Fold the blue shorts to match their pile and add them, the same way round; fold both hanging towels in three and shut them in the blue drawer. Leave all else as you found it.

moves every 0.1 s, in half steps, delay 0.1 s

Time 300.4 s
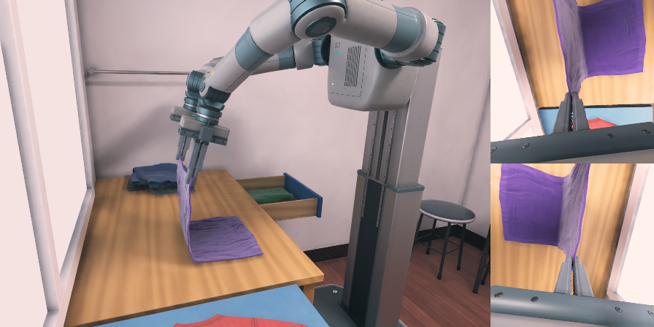C516 R442578526474596492408473471005e476501614 L460578467474596492592528528003e531470421

R431566476 L430566478
R431564477497500506500 L432566479498500508500
R436560477497500506500 L437560479
R442556481497502506500 L442556481499500507500
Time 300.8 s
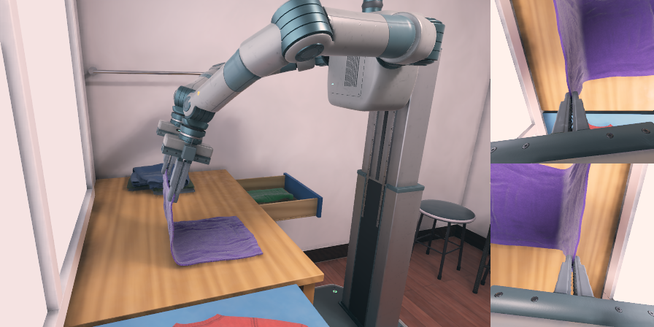C516 R431588523472595491409470471005e477507607 L450588463471595491591530528003e527481426

R449546481498502505500 L450548483498498505500e480550540
R459538486498500505500 L459540486498498505500
R474522489 L473524492
R488510495 L486510496499500503500
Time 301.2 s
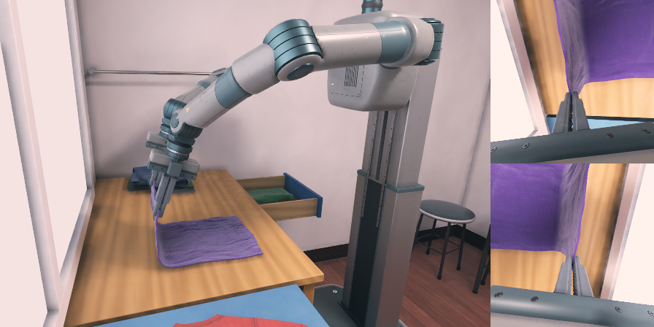C516 R420599519469595490410467472005e478512600 L439599460468594490590533528003e524489431

hold
hold
hold
hold
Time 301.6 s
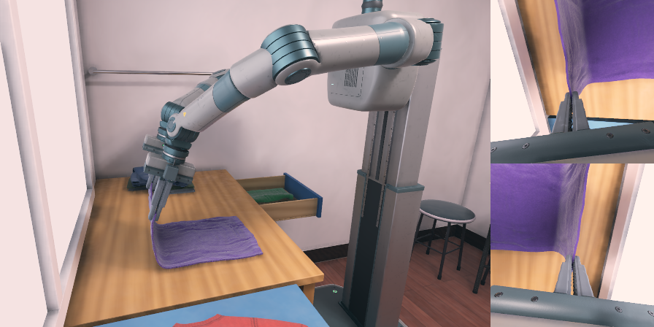C516 R419600518468594490410466472005e478513599 L437601459468594490590534528003e523491433

L503498501
hold
R504498503 L505498502
R512500505499500503500 L514500504499500503500
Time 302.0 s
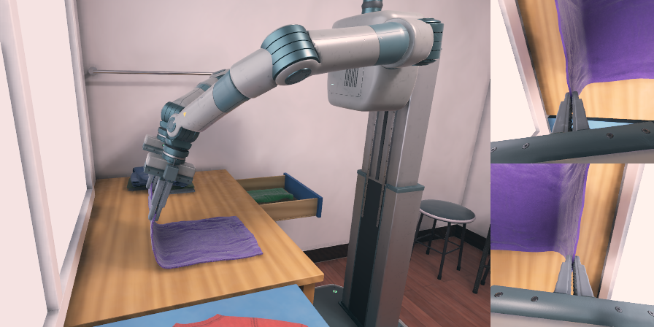C516 R419601518468594490410466472005e478513599 L437601459468594490590534528003e523491433

R523504508498500505500 L524504507498500505500
R536510513498500508500e502508526 L535508511498500508500e513512482
R542512516497502511500 L543512513497500511500e523526470
R548518518496502514500 L550518517496500514500
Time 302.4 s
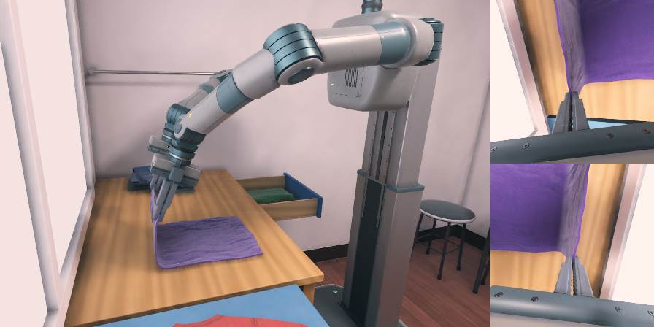C516 R421601520466593489411464472005e478514602 L440602460465593489589536528003e524491431

R550522517495500516500 L552522518495500516500
R551528516493500517500 L552528518496500518500
R552532518493500517500 L552532518494500519500
R551536516493500517500 L550536517494500519500
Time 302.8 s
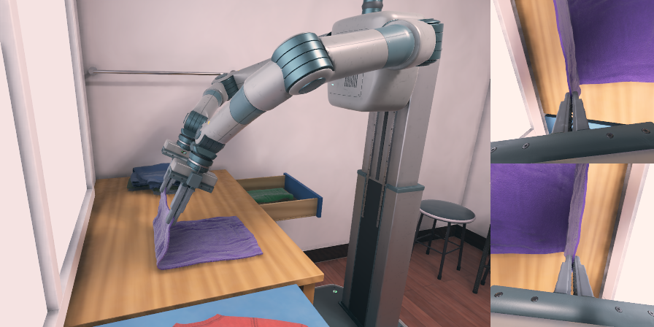C516 R430606522456589486415454474005e480518609 L449606463456589486585546527003e528495425

R550540517494500519500 L550538517494500519500
R549540515494500519500 L547540516494500519500
R546542514494500519500 L547542516494500519500
R543544513494500519500 L544544515494500519500e522562502
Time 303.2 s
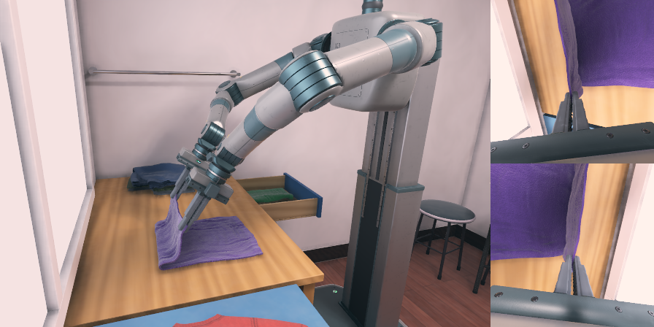C516 R437612525449584484420446475005e484525615 L456612465448584484580554525003e533504422

R543546513494500519500 L543546513494500519500e521562505
R541548512494500519500 L541548512494500519500
R539550513494500519500 L539550513494500519500
R538550512494500519500e535550506 L536550513494500519500
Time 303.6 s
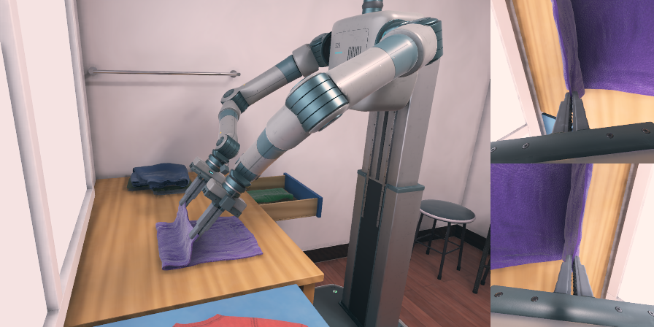C516 R445621527439577481427436477005e490534618 L464621468439577481573564523003e536514422

R537548510493500517500 L536550513494500519500
R532546508493500517500 L532548510494500519500
R527546508493500517500 L527544508493500517500
R523540508495500516500 L523540508494500514500
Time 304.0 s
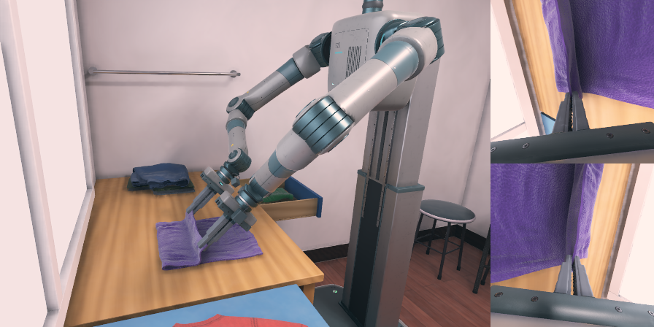C516 R450629529432570479433428480005e496543619 L469629470431569478566572521003e541526425

R519534506496500514500 L519534506495500512500
R512522505 L514522504498500508500
R508512502
L503502501
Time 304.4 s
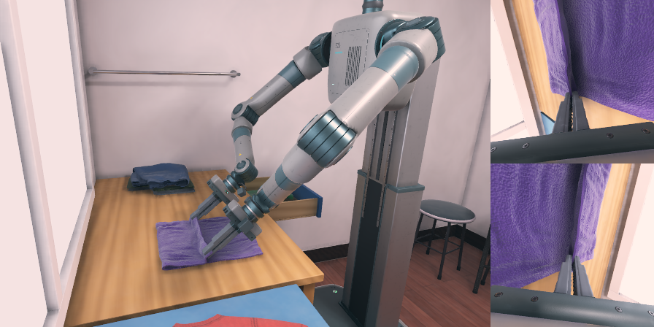C516 R453635530427564477438424481005e501549619 L472635470427564477561577519003e544534427

hold
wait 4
R500498500 L502498499
L501498497
hold
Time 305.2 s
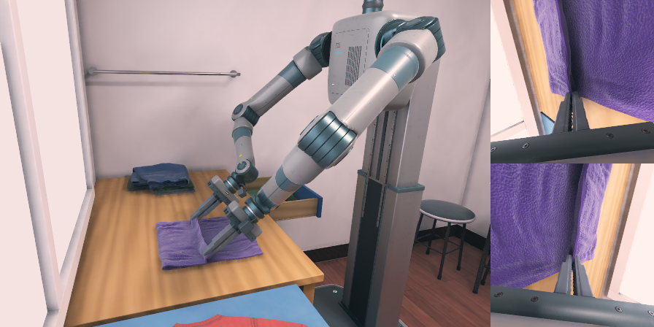C516 R453635530427564477438423481005e501550619 L472635470427564477561577519003e545535428

hold
hold
hold
R500496500500500500506 L500498500500500500508
R500496500500498500517 L498496501500500500519
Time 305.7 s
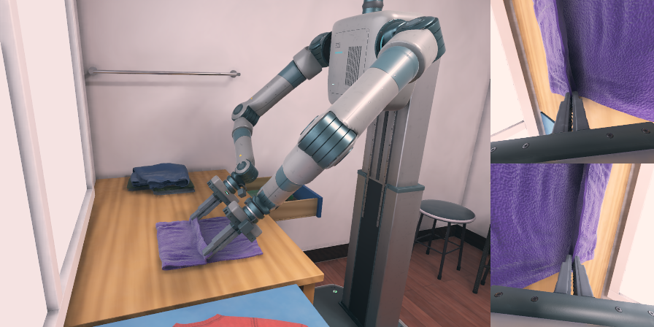C516 R453635530427564477438423481008e501550619 L472635470427564477561577519003e545535428

R499496498
R499496498
hold
hold
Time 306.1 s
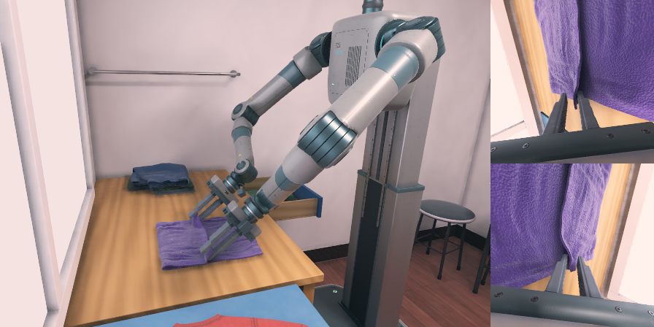C516 R453635529427564477439424481022e501549619 L471635470427564477561577519022e545534428

hold
R516492505 L514494506502500499500e496494497
R531488511501500497504 L528488510501500497504e498490492
R545484517503502496500 L544482515502500495500e502488487
R553480519502502492503 L552480518502500492503e505486484
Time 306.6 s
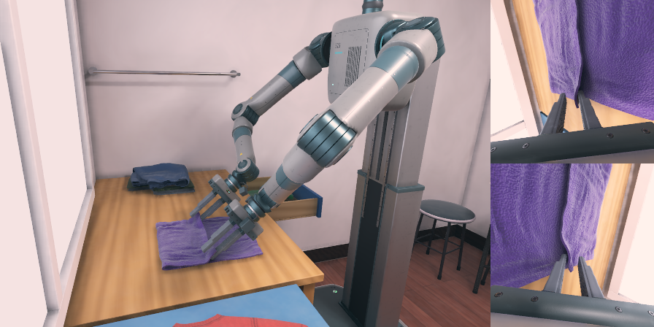C516 R454634530427565477438424481026e501549620 L473634471427565477562576520026e544534427

R560480520505502484500 L560480520505500484500e500478479
R564480523507500476504 L563482521509500475504e495468478
R563480525511500469500 L565480524511500469500
R563480525513500468504e476464515 L563480525512500467504
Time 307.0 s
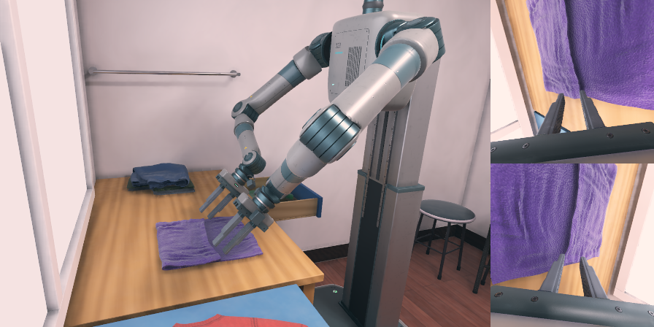C516 R464631533433571479432429479033e501548624 L482631474433571479568571521033e545531424

R563482525512500467500 L563482525510500468500
R563484525512500467500 L563484525510500468500
R561490525512500467500 L561490525512500467500
R559498521511500465500 L558498524511500465500
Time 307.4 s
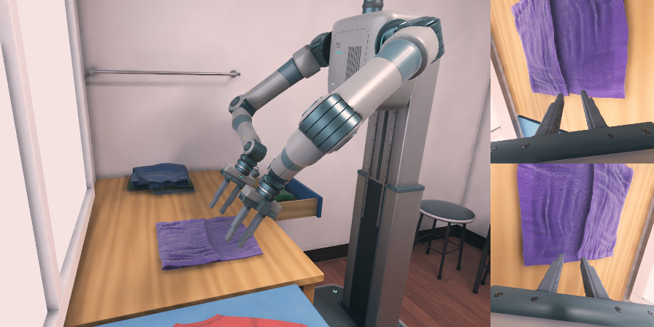C516 R475628538449585485419447475037e498542627 L494628478449585484581553526037e544524421

R553506519511500465500 L551506520511500465500e483470498
R550512517511500465503 L549512519511500465503e481472503
R548516518512500467500 L547516516512500467500e482476505
R545518517510500468500 L545518517512500467500e485482506
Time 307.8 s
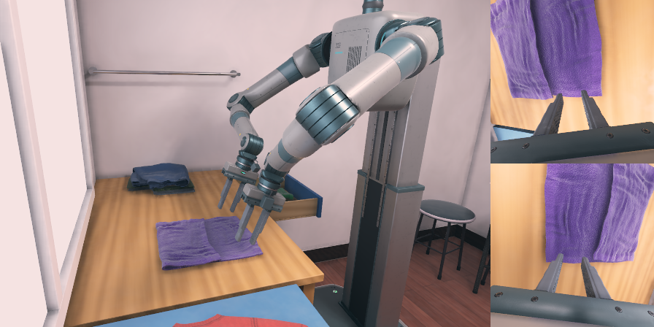C516 R484629541467594490410466472040e495539627 L502630482467594490590534528040e542520420

R542518516511500469500 L542518516511500469500
R537516514509500470500 L538516516509500470500
R533514512507500476500 L533512514507500476500
R528510510506500481500 L528510510506500481500
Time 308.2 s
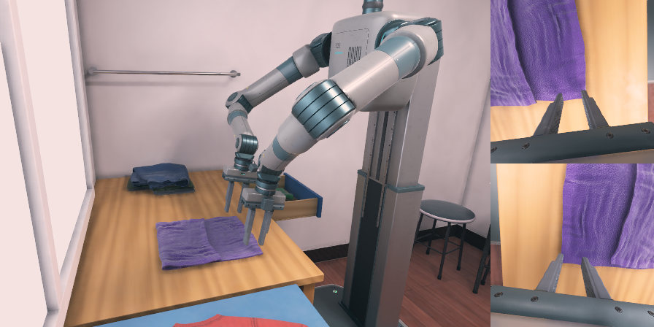C516 R491633543484599495406484471040e494538626 L509633484484599495594516530040e540517421

R520506508505500488500 L520506508505500488500
hold
R507500501501500497500 L505500502
hold
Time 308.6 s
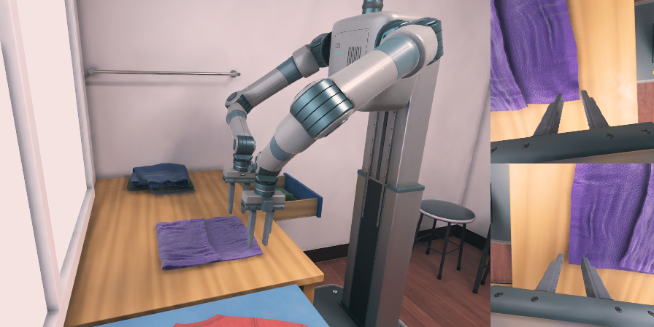C516 R493634544491600498405491470040e494538626 L512634485491600498595509530040e539517421

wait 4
L504500500
hold
R500498500
L502500499
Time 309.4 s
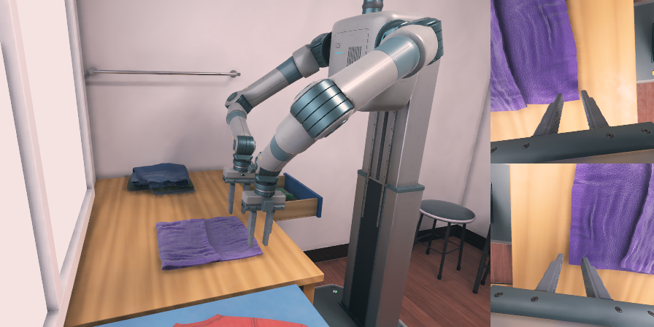C516 R494634544491600498405491470040e494538626 L512634485491600498595509530040e539517421

hold
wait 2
R500506500 L503506501
R500514500e498500492 L503512501499500498500
R497522499 L503518501
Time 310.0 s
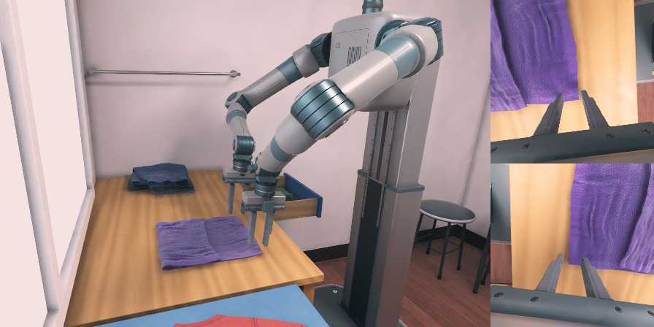C516 R493634544491600498405491470040e494538625 L512635485491600498595509530040e539517421

R496522497 L500520500
R496524497 L502522499498500501500
R497522499 L503520501
L503514501
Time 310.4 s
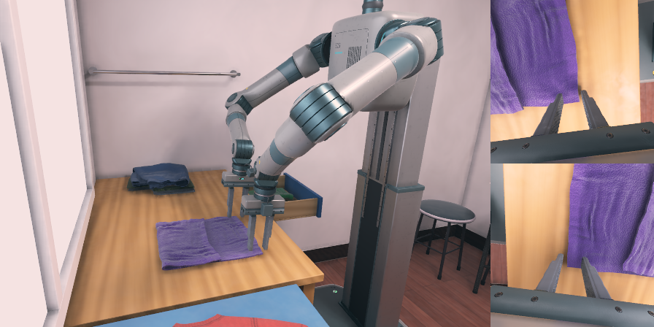C516 R493638544492600498405491470040e494539624 L512638485492600498595508530040e539520423

R500506500
hold
hold
hold
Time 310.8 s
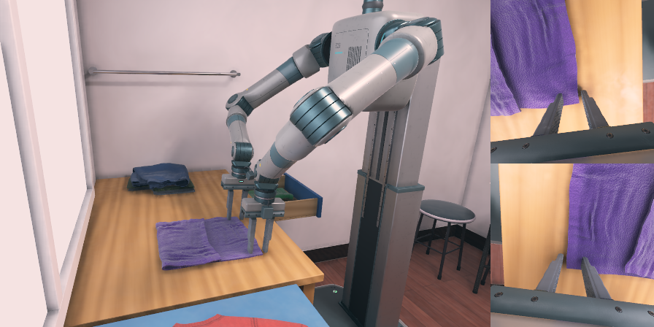C516 R492640544492600498405491470040e494540624 L512640485492600497595509530040e539521423

hold
R503500501 L502500499
R501502502 L502502499
R500504500 L502504499
R500504500 L501504502
R502506499 L501504502
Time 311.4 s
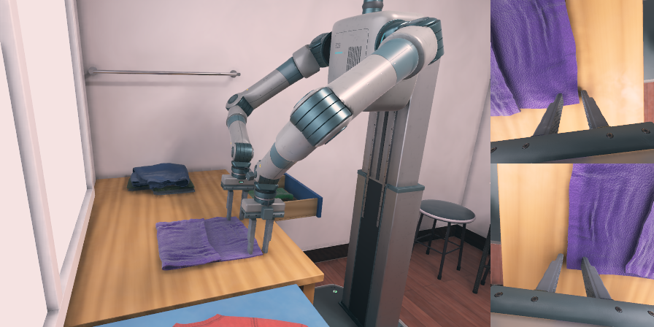C516 R492641544491600498405491470040e495540624 L512641485492600497595509530040e539521423

L501504502
L502506499
hold
L502506499
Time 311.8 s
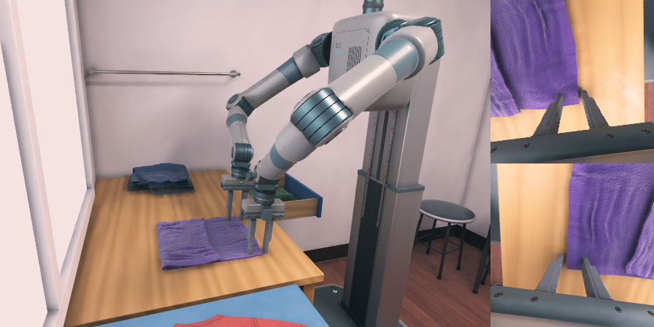C516 R492641544492600498405491470040e495540623 L512641485492600497595509530040e539522424

hold
hold
R500504500498500501495 L499506498500500500495
R499504498498500501490 L499506498498500501490
R497504499499500503500 L496506497499500503500
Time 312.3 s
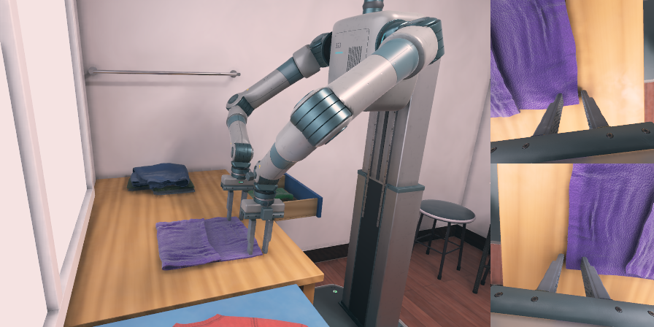C516 R492641544492600497405491470035e495540623 L512641485492600497595508530040e539522424

R495504498499500503495 L495506498498500505485
R495504498498500505500 L494506497
R495504498498500505495 L492506498498500505480
R493504499498500505500 L491506496498500508500
